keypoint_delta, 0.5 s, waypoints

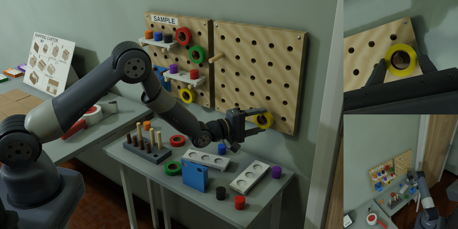R 255 600 1004, 96 0 29, 0 100 0, 63. Camera 793, -4 48 87, 100 8 0

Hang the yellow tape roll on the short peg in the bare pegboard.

R505505505500489500500509500
